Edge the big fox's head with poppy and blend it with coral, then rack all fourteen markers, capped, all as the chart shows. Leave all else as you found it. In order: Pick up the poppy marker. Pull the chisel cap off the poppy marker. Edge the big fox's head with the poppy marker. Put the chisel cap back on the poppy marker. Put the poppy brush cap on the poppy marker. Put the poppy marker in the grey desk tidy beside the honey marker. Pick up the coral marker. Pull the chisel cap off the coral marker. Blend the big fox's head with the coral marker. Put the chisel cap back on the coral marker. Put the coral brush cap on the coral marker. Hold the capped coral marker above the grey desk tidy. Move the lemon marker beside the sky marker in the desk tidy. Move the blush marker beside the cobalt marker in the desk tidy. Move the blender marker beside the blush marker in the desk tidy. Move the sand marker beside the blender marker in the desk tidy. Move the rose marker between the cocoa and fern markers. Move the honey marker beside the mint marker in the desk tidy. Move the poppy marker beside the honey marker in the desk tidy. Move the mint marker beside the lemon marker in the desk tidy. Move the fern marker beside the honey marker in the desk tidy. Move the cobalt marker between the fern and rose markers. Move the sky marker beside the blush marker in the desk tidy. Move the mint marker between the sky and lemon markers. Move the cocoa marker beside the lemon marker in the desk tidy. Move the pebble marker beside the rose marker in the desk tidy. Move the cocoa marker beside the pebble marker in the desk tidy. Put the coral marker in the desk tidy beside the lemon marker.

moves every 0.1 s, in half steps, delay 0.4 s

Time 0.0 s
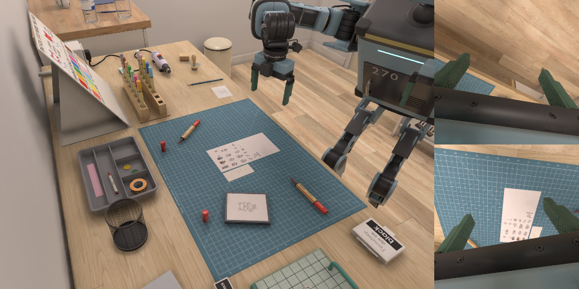C540 R544628459499600499571500430110e546583535 L643614417501600500572499431110e708572379

hold
R500494500e498510499 L500494500e491514496
R500480500e496522493 L501480502e483530490
R500464500e497526488 L501464502e474534489
R500450500e500516485 L500452500e471524494
R500448500498500501500e504502486 L500450500e475508499
R500452500e505494488 L500452500498500501500e480498502
R500458500e506490486 L498456501e482494503
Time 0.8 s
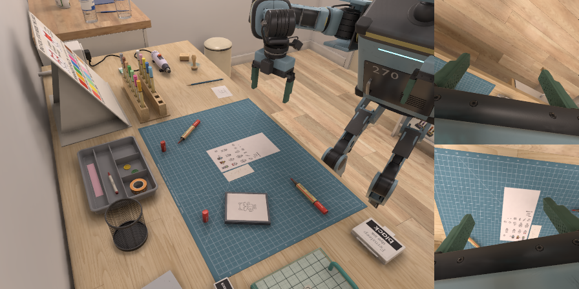C540 R545624459499600499571500430110e546586535 L643611418501600499572499430110e706575378

R500458500e508492483 L498458501500500500500e485490504
R498466501e508494485 L500464500e493480504
R500480500502500499500e507494490 L500478500e501478504
R500496500 L500494500502500499500
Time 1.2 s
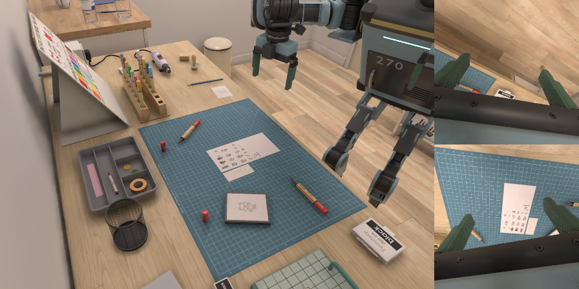C540 R545613459499600498571500430110e546587532 L643600417500600499572499430110e701577377

hold
hold
hold
L500498500
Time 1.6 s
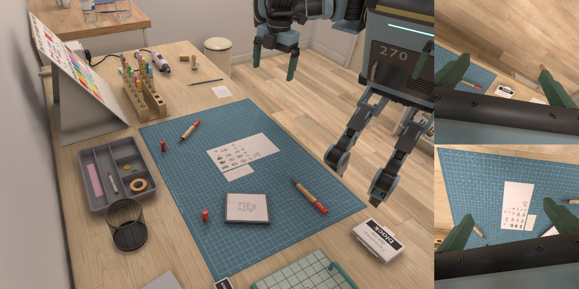C540 R545607459499600499571500430110e548585529 L643594417500600499572499431110e699573378

B502500499
B508502495
B518505489
B529509482
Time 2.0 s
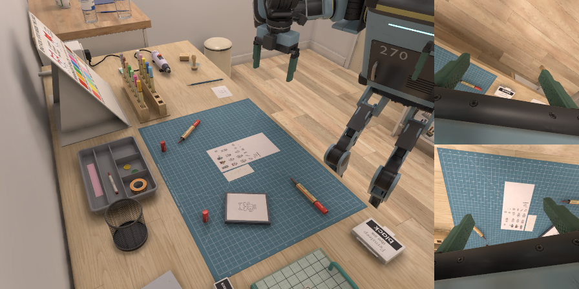C540 R544607459499600499571500430110e548585529 L643594417501600500572500431110e699574378

B539511476
B547513471
R498502499 B554515467
B560516463
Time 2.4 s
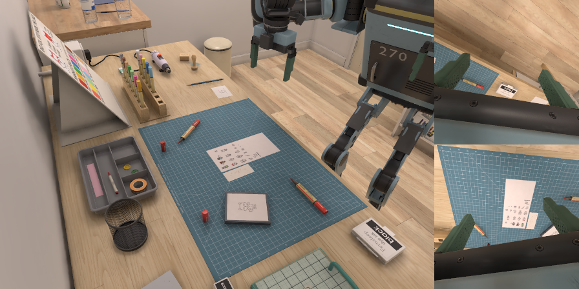C540 R541607458499600499570500428110e547585528 L638594414500600500570500429110e695574375

B564517461
B565517461
B565517461
B563516462
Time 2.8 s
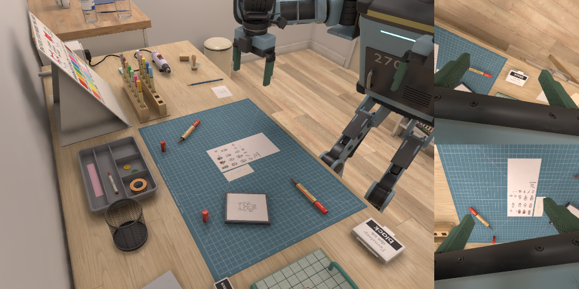C540 R526607453499600499563500422110e538585522 L618594400500600500564500423110e674574357

B558515464
B553514467
B544512473
B536510478
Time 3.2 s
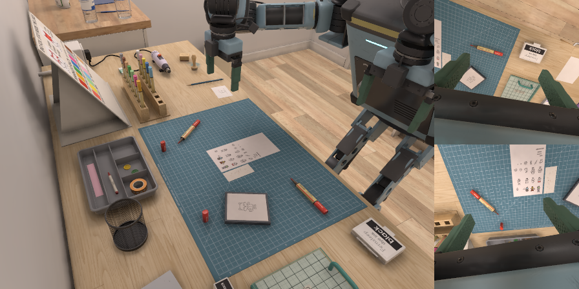C540 R504607447499600500554500416110e525585515 L590594384501600500554500416110e641574335

B526508484
B515505490
L503498503498500501500
hold
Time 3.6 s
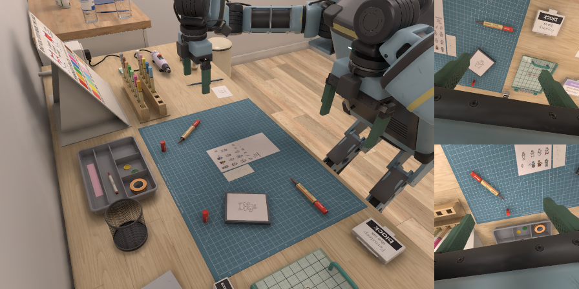C540 R487608445499600500546500411110e514585510 L567594374501600500546500411110e611574320

L503498503
hold
hold
hold
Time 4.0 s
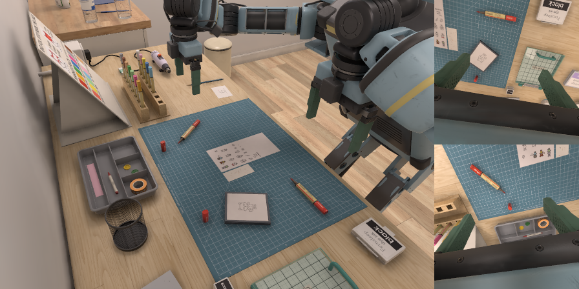C540 R483608444499600500543500410110e510585509 L561594372501600499544499410110e601574316

hold
R499510504500496500460
R498522509500490500460e503502518
R497542518500480500460e506496536
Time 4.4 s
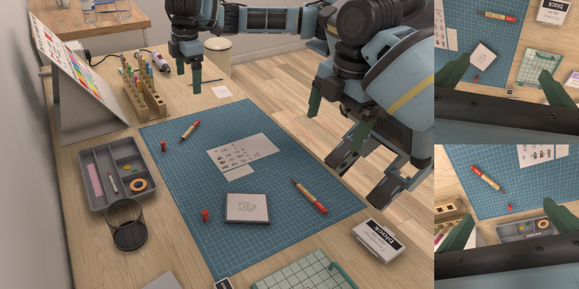C540 R483607445499600500543500410110e510585509 L561594372501600499544499410110e601573316

R497560526500472500460e510496549
R495580535500464500468e511496553
R495594541500458500500e516516556
R496600543500456500500e515530546
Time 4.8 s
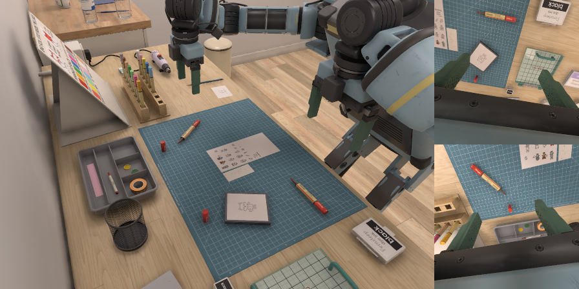C540 R483611446499600500548500412079e511586511 L561594372501600499544499410110e601573316

R495598541500456500500
R494588537500460500500
R496572530498468501500
R497550520500478500500
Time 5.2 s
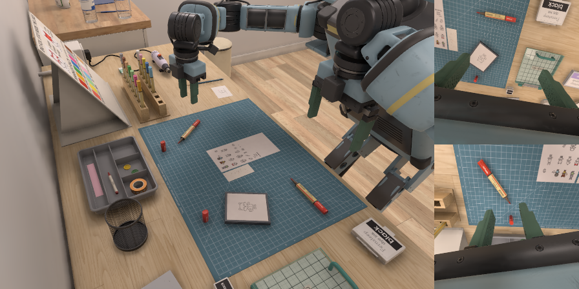C540 R482628453499600500570500429039e513586521 L561594372500600499544499410110e601574316

R497528511500486500500
R497514505
hold
hold
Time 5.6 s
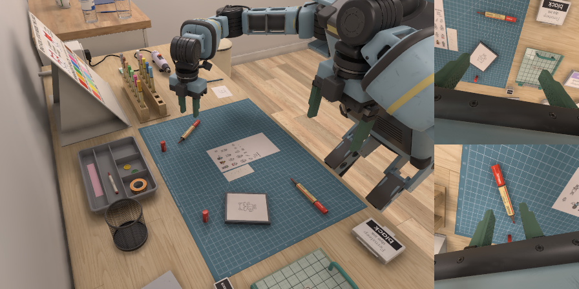C540 R481646461499600499587500450039e516593529 L561594372501600499544499410110e601573316

hold
R495506491
R490516480
R483532463500498500500
R478542452
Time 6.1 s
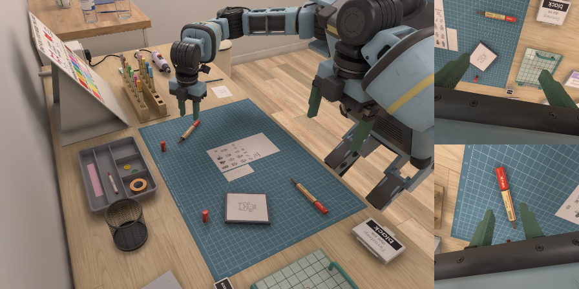C540 R481649462499600499589500454039e517595530 L561594372500600499544499410110e601573316

R483546461
R491544477
R495538491500500500500
R499530496e500506492
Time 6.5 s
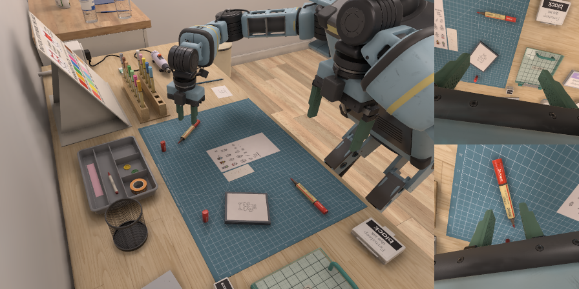C540 R478652458499600499589500454039e516596526 L561594372500600499544499410110e601573316

R500516500
hold
hold
hold
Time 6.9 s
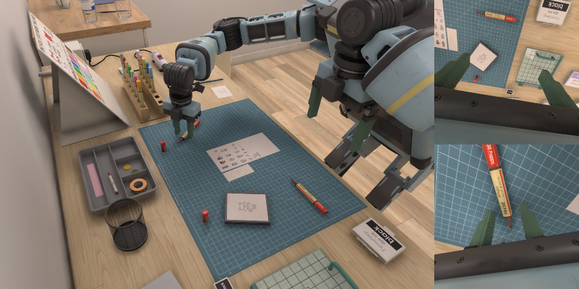C540 R476662452500600500589500455039e514601519 L561594372501600499544499410110e601573316

R500500500500500500460
hold
hold
hold
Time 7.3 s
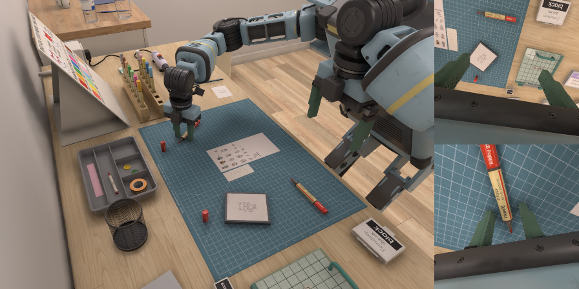C540 R476664452499600500589500455039e514601518 L561594372501600499544499410110e601573316

hold
hold
R500490500
R500476500
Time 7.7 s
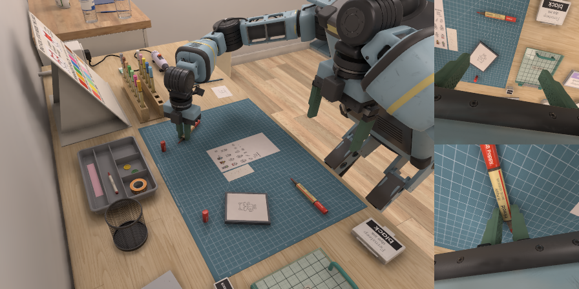C540 R476664452499600500589500455014e514601518 L561594372501600499544499410110e601573316

R501456498500504500500
R508438491498512499500
R521440477494528493500
R538454458488548487500
R553472445482566482500e499502496
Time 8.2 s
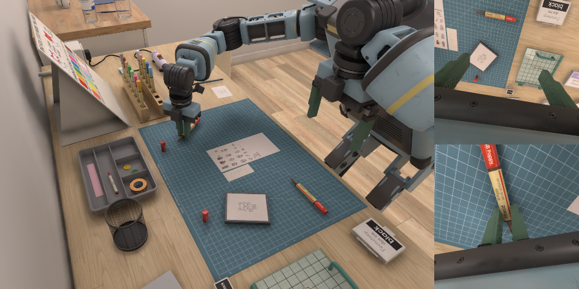C540 R476660452499600500589500455014e514600519 L561594372501600499544499410110e601573316

R560476435481578478500e502508501
R556478440483574478500e501510498
R546484449486560479500e501510498
R533488463491544482500
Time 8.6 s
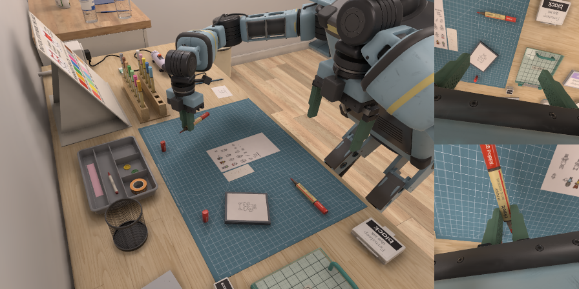C540 R482649445505600492574491433014e514597519 L561594372501600499544499410110e601573316

R524492476494530485500
R526492474494532485500 L496502501502496501460
R533488463493542481500 L492504502507488502460e511488495
R541484455493550475500 L485510504513472502460e525474487
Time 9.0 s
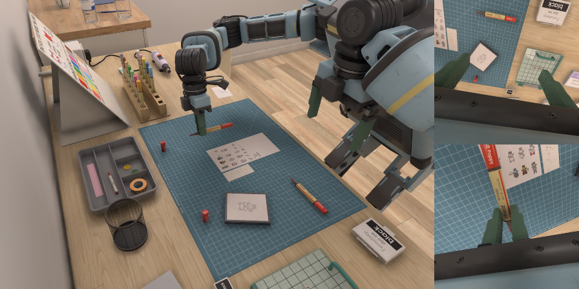C540 R493645434512596477531474409014e514599518 L561594372501600499544499410110e601573316

R544482452492552471500 L475516507524452504460e534482480
R538484458492546473500 L465522510533438505465e532506480
R527490471496534478500 L460524512538430504500
R523490477496528480500 L460522512537434500500
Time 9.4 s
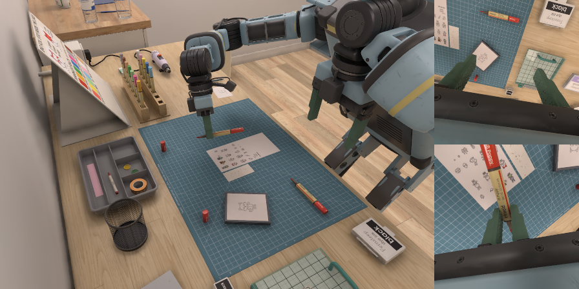C540 R499643427516593468501467406014e514601517 L560595372500600502550502413084e602573316

R527488471496532478500 L467518509532446497500
R540484457497544468500 L475512507524460497500e510532493
R554478443497558455500 L483508505518470497500
R557476438496562449500 L481510506522468496500
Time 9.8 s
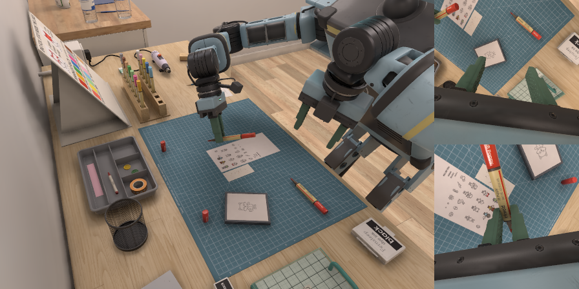C540 R507640419522588458467466412014e514603516 L552599375491597524583521448057e608573312

R552480443496558449500 L473514508531458491500
R541482455499546459500e501512489 L465518510540446487500
R527488471499528473500 L460522512548440480500
R515492485498514486500 L458526514548444478500
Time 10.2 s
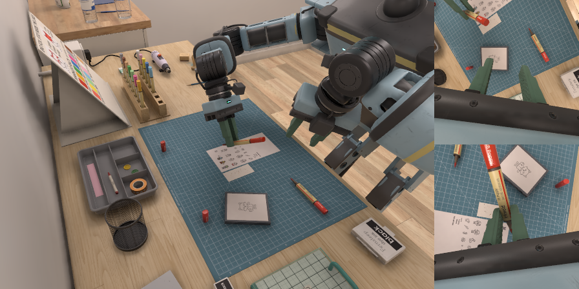C540 R516636409527580447430478432014e515606513 L547602376484592537594525478042e611579310

R505498495500506494500 L462528519543452482500
L467536530530468487500
L472544539513484494500
L476552546504496499500e473520516
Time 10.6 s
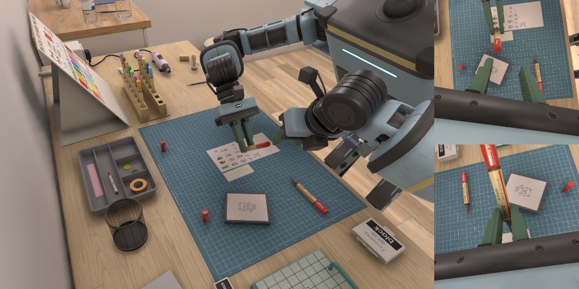C540 R524633400530571437411498455014e515609510 L540606378476579556596513523042e614587309

L478552548
L481546541
L486534531
L490520517
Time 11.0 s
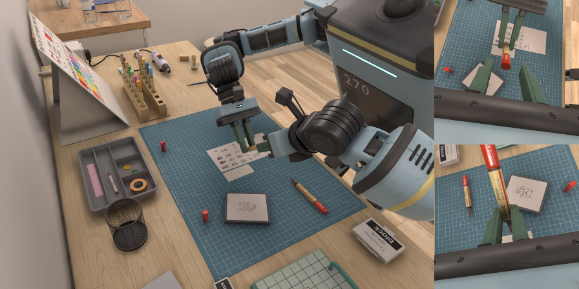C540 R524633400530571437410500456014e515609510 L532615386470571563590500544042e613594310

L498508507
hold
hold
hold
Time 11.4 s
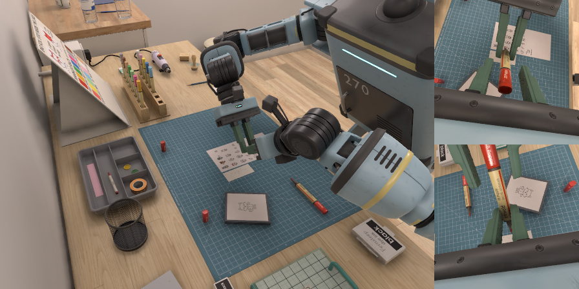C540 R524633400530571437410499456014e515609510 L529623393470571564590500543042e607598314

L495506505500498500500
L491512511
L489516513500498500500
L489516513
L491516513500498500500
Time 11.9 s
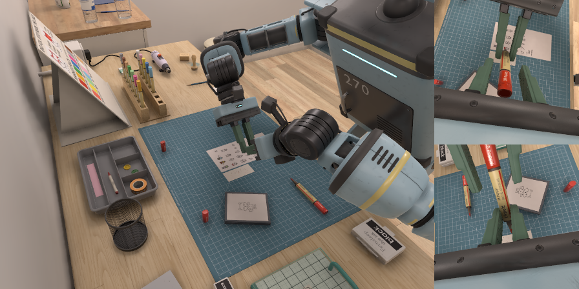C540 R524633400530571437410499456014e515609510 L529624394470571564590500543042e607599314

L493514512
L498508507
hold
L501502502
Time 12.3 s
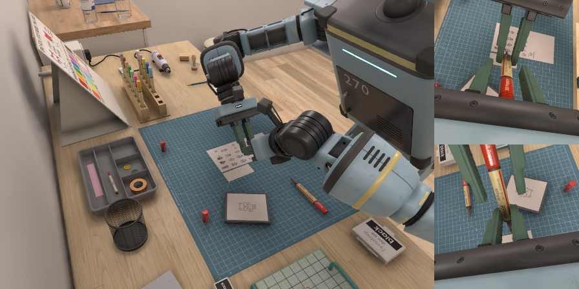C540 R524633400530571437410499456014e515609510 L526627396469571563590500545042e605600316

L501502502500500500460
L499502502500500500460
L499502502500500500461
hold
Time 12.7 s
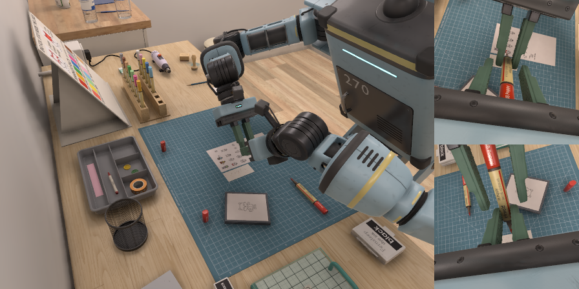C540 R524633400530571437410499456014e515609510 L526629398468571563589500545042e604601317

hold
L500502500
hold
hold
